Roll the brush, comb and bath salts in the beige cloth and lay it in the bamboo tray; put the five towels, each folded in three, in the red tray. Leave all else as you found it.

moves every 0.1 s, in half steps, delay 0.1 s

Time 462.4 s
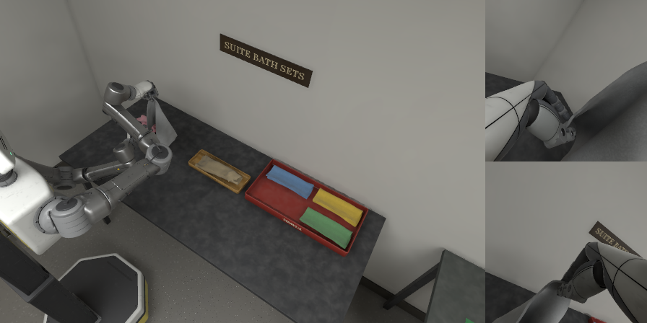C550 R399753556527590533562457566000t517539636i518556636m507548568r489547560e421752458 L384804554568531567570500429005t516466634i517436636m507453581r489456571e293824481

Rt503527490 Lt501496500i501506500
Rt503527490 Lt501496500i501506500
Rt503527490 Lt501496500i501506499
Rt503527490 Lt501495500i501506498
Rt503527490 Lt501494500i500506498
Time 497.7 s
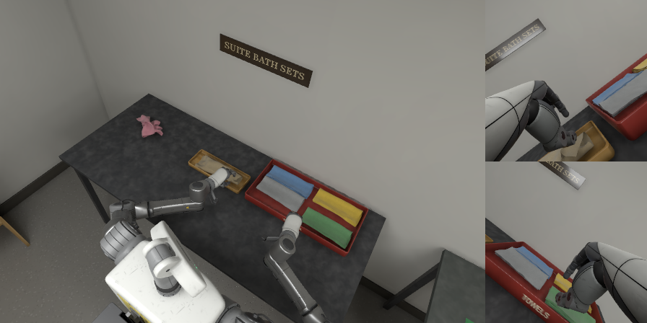C550 R565813424521586546537449578016t515528634i516574636m507547580r489543571e584802304 L496829494541579546448561441017t515473634i517426636m507453580r489456571e381807424

R498494490e504494501
Re501498501
hold
hold
B500501500
L499498499 B500505500
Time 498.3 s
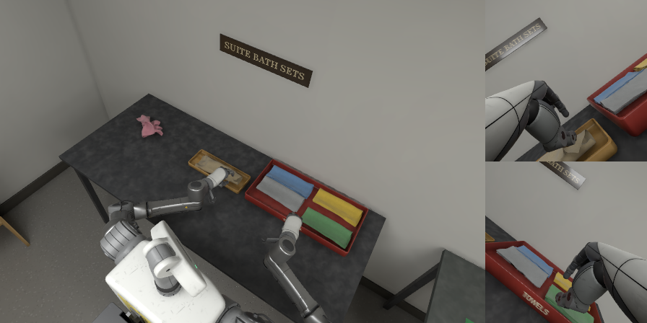C550 R565812423522587545537450578016t515528634i516574636m507547580r489543571e584801304 L495830495541579546448561441017t515473634i517426636m507453580r489456571e380808424

B500511500
B500518500
B500524500
B500530500
B500536500
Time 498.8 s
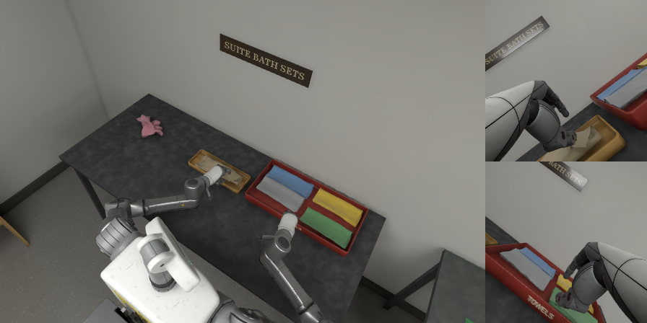C550 R560812427521587545537450578016t515528634i516574636m507547580r489543571e578801308 L490830499540579546448561441017t515473634i517426636m507453580r489456571e374808428

B500542500
B500547500
B500551500
B500555500
B500560500
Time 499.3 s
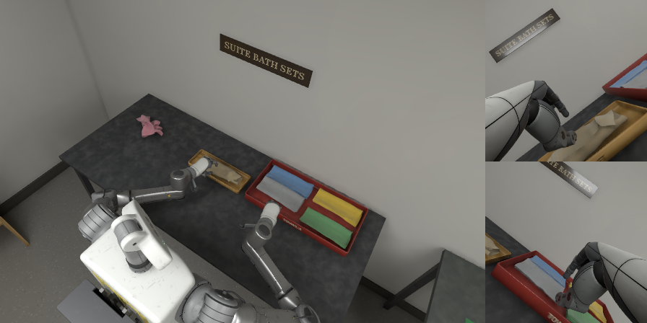C550 R541812440522587545537450578016t515528634i516574636m507547580r489543571e560801320 L471830511540579546448561441017t515473634i517426636m507453580r489456571e356808440

B500564501
B500567501
B500570500
B501572500
B501574500
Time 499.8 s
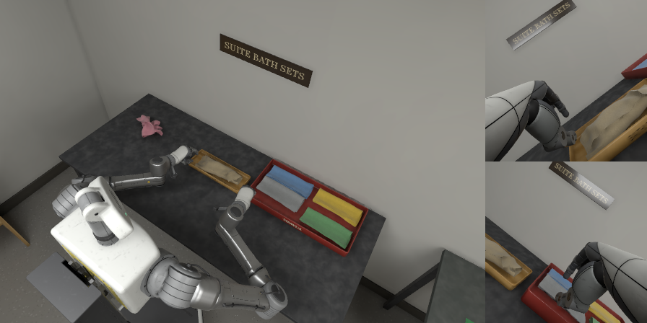C550 R513812459522587545537450578016t515528634i516574636m507547580r489543571e532801340 L443830531541579546448561441017t515473634i517426636m507453580r489456571e328808459

B500575500
B500576500
B500576501
B500576501
B500576500
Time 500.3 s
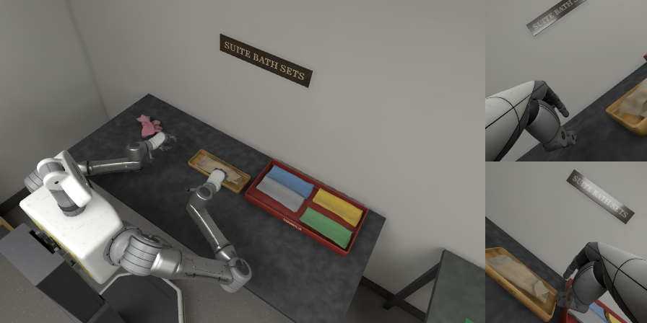C550 R477812484522587545537450578016t515528634i516574636m507547580r489543571e493801367 L407830556540579546448561441017t515473634i517426636m507453580r489456571e289808486

B500575500
B500573500
B500570500
B500567500
B500564500
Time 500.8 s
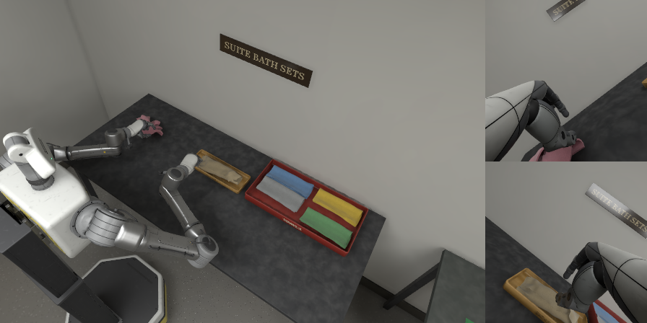C550 R445812506522587545537450578016t515528634i516574636m507547580r489543571e462801388 L375830577541579546448561441017t515473634i517426636m507453580r489456571e258808508

B500560500
B500556501
B500552501
B500547500
B500541500
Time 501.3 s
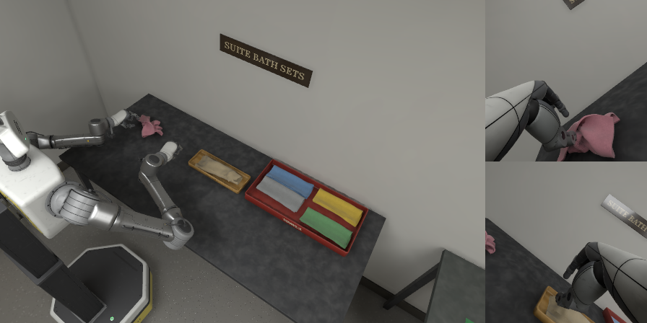C550 R422812522522587545537450578016t515528634i516574636m507547580r489543571e442801402 L352830593541579546448561440017t515473634i517426636m507453580r489456571e237808521

B500536500
B500531500
B500525500
B500518500
B500512500
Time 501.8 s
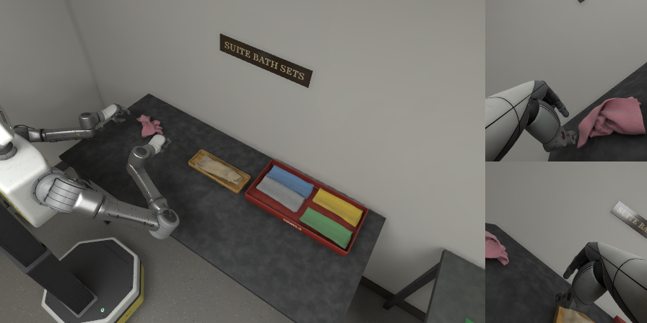C550 R406812533522587545537450578016t515528634i516574636m507547580r489543571e426801413 L336830604541579546448561440017t515473634i517426636m507453580r489456571e221808533

B500506500
hold
hold
L503500500t500502500i500498500
L506502503t499506500i500494500
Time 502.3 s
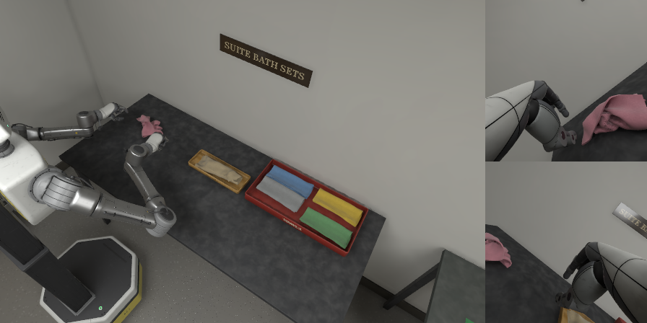C550 R405812534521587545537450578016t515528634i516574636m507547580r489543571e424801414 L335830605540579546448561441017t515473634i517426636m507453580r489456571e220808533

L507504504500502500500t499509500i500491500
L510504504t498511500i499490500
L511506505501502499500t498511500i499489500
L514508508501502499500t498511500i499490500
L516510510501502499500t499507500i500493500
